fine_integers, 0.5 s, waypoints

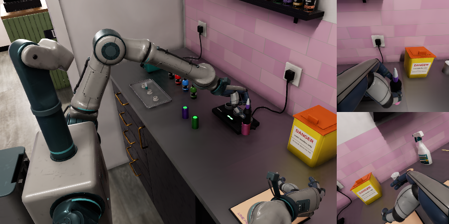R 657 -149 159, 37 83 -42, 91 -40 0, 60, tips 15 10 122, 24 85 123, 7 85 123, -8 31 78, -18 32 70. L 665 181 176, 28 -51 -81, -88 -48 -1, 11, tips 16 -22 122, 15 -64 122, 7 -32 71, -8 -29 65, -17 -31 57. Camera 218 -593 798, 16 80 -58, 97 -23 -6
65650,-14869,15890,-18770,-12193,-12027,6010,1504,966,12223,2413,8471,12300,682,8481,12252,-841,3150,7803,-1844,3193,7001,66466,18106,17572,23435,-14002,7562,1127,1641,-2198,12183,1547,-6401,12242,669,-3249,7104,-764,-2900,6451,-1708,-3094,5711

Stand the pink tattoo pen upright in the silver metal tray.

65629,-14888,15905,-18780,-12192,-12029,6059,1499,906,12193,2412,8433,12301,678,8485,12249,-822,3150,7738,-1829,3196,7023,61140,28967,17524,25177,-11704,8026,0,1764,-4026,11690,1814,-4562,11734,653,-3294,7111,-800,-2927,6394,-1587,-3105,5779
